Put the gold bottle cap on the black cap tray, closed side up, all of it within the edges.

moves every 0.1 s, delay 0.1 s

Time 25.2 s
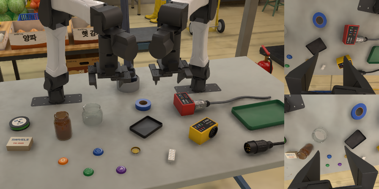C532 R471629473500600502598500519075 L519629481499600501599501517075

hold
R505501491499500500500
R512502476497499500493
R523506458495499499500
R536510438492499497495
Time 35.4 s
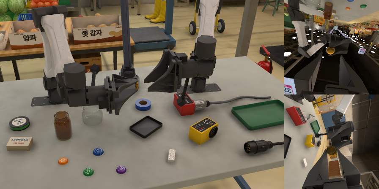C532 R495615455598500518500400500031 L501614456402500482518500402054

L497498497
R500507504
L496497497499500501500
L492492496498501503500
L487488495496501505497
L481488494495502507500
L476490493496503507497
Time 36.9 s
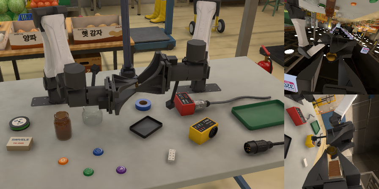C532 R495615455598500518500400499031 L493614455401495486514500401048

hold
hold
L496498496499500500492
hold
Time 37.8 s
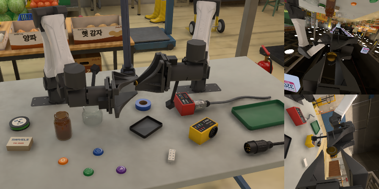C532 R495615455598500518500400499054 L493614455401495486514500401031

R494504503501500501500 L498504498502499497500
R482499500499502500500 L502513501507498490500
R468497497499507499500 L506522505511497483500
R453496493498512499500 L510525510513497477500
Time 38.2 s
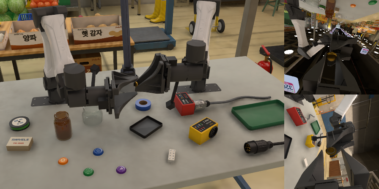C532 R494615455599500517501400499054 L493616455401498486514502401031

R443493489497517498500 L512523515512497472500
R441492486497520498500 L514520517510497468500
R444494484497521499500 L515523516510496466500
R448496481498523499500 L517529515511496463500
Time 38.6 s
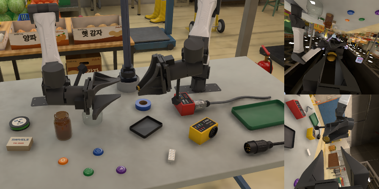C532 R480615450600500500500400499054 L495619456403517483518507402031

R453498479500523500500 L518533514512495462500
R458499477501524500500 L519533512511495461500
R463500478502523500500 L518534511511495461500
R469500480502520500500 L517537509511494461500
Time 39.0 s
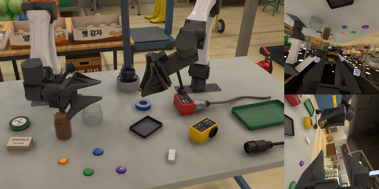C532 R467614444598500480500400500054 L497623458412543482524507403031

R477501485502516500500 L517538510511494460500
R484501490 L517537511511494460500
L516535510510493461500
L516533510510493463500
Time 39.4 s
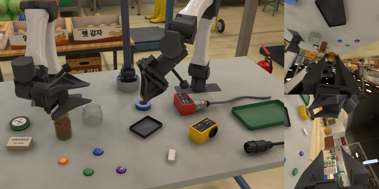C532 R461614440595500468500400501054 L498630459426565483529508405031

L516533510510492464500
L516533510510492465500
L515533510510492466500
L514533510509492466500
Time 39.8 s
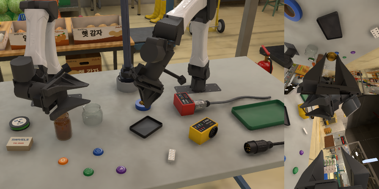C532 R460614439594500466500400500054 L499638461448584486534505406031

L513534510509493467500
L512534510509493467500
L511535509509494468500
L509534508508494470500
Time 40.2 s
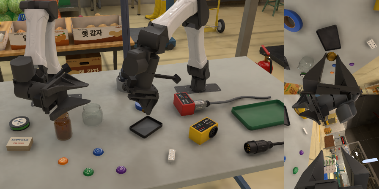C532 R460614439594500466500400500054 L501646463472596491539503408031

L505532506507495474500
L501529504506497479500
L499526503
L500524504503499491500
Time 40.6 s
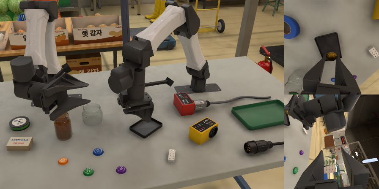C532 R460614439594500466500400500054 L502656465497600499542500409031

L501520504503499495500
hold
hold
L497508503500500501500
L494506504500500504500
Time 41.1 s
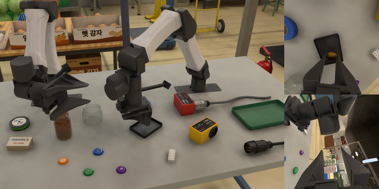C532 R460614439594500466500400500054 L501660465501600500542500409031

L493508505500500505500
L492509506500500506500
L493508506
L494509505500499505500
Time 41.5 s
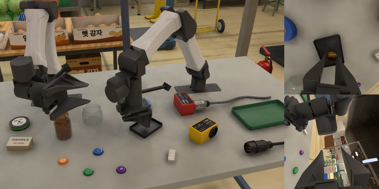C532 R460614439594500466500400500054 L501662466500600501542501409031

L496512505501499503500
L498516504501499501500
L500516504502499500500
L501516505502500500510
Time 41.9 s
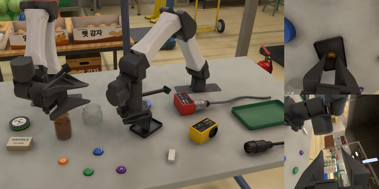C532 R460614439594500466500400500054 L501665467498600502542503410031

L501516506502500500508
hold
hold
hold
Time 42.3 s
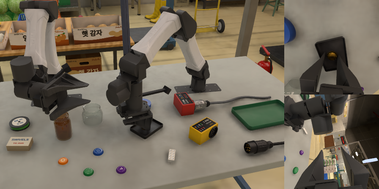C532 R460614439594500466500400500054 L501666468498600502543503410039

hold
L504492509503500499500
L507470512503500498505
L511450517
L514434521503500498521
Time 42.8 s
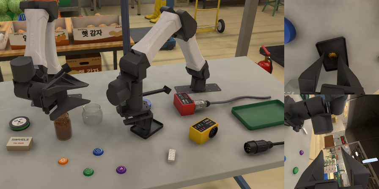C532 R460614439594500466500400500054 L501665468498600502542503410042

L514429522
L515434524
L513451522499500502500
L510470519500500501500
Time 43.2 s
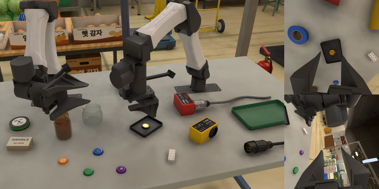C532 R460614439594500466500400500054 L505649472499600503542503410063

L505485513
hold
L501498508501499500500
hold
hold
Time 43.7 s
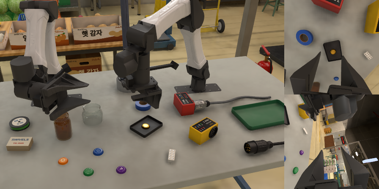C532 R460614440594500466500400500054 L507645474499600502542503409063

hold
L500497506500500501500
hold
hold
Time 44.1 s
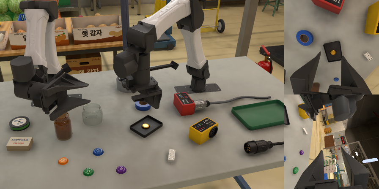C532 R460614440594500466500400500054 L507645475499600503543503410063

hold
hold
hold
hold
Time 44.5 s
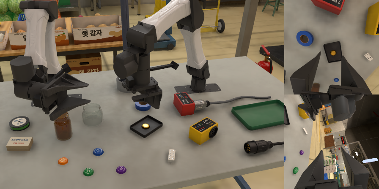C532 R460614440594500466500400500054 L508645475499600503543503410063

hold
hold
hold
hold
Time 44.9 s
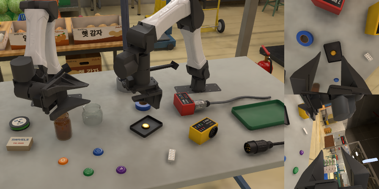C532 R460614440594500466500400500054 L508645475499600503543503410063

done
